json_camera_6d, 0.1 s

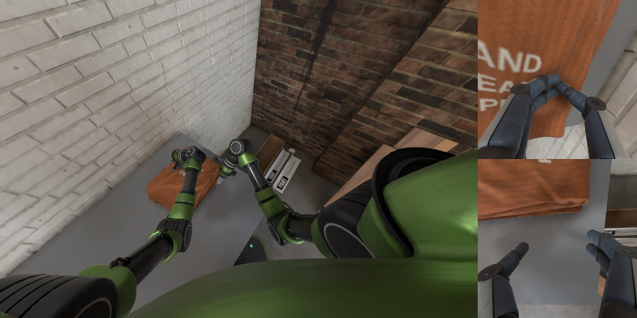R -77 91 828, -21 40 89, 52 -73 45, 90, tips 0 -54 146, 12 53 147, -12 53 147. L -350 33 927, -38 36 85, -86 -47 -19, 0, tips 0 4 144, 12 -4 146, -12 -4 146. Base. Head -15 58. Camera 879, 0 -53 -85
{"right": {"position": [-0.077, 0.091, 0.828], "rotation": [-0.828, -0.558, 0.058, 0.521, -0.725, 0.450], "gripper": 0.090, "thumb": [0.000, -0.054, 0.146], "index": [0.012, 0.053, 0.147], "middle": [-0.012, 0.053, 0.147]}, "left": {"position": [-0.350, 0.033, 0.927], "rotation": [-0.332, 0.804, -0.493, -0.863, -0.470, -0.185], "gripper": 0.000, "thumb": [0.000, 0.004, 0.144], "index": [0.012, -0.004, 0.146], "middle": [-0.012, -0.004, 0.146]}, "base": [0.000, 0.000, 0.000], "head": [-0.260, 1.013]}

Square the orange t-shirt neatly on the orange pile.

{"right": {"position": [-0.077, 0.091, 0.828], "rotation": [-0.828, -0.558, 0.058, 0.521, -0.726, 0.450], "gripper": 0.091, "thumb": [0.000, -0.055, 0.146], "index": [0.012, 0.053, 0.147], "middle": [-0.012, 0.053, 0.147]}, "left": {"position": [-0.350, 0.037, 0.933], "rotation": [-0.332, 0.804, -0.492, -0.863, -0.470, -0.185], "gripper": 0.000, "thumb": [0.000, -0.004, 0.141], "index": [0.012, 0.002, 0.144], "middle": [-0.012, 0.002, 0.144]}, "base": [0.000, 0.000, 0.000], "head": [-0.260, 1.013]}
